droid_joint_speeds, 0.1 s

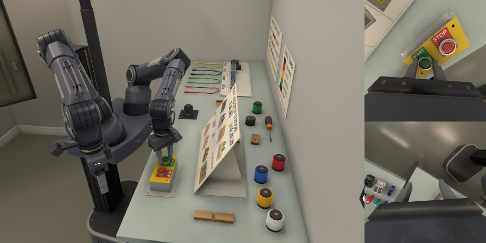R joints 34 5 -11 92 -14 70 -89, 303 -529 201, 0 0 -100, -73 68 0, 67. L joints -33 75 43 66 -54 78 -133, 380 -237 74, 0 0 -100, -57 -82 0, 36. Torso joints 521. Base. Camera 757 -1015 769, -31 80 -52, 94 33 -4

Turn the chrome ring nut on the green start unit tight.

[0.00, 0.00, 0.00, 0.00, 0.00, 0.00, 0.00, 0.39, 0.06, 0.10, 0.19, -0.05, -0.16, 0.15, -1.76, 0.76, 0.000, 0.000, 0.000, 0.00]
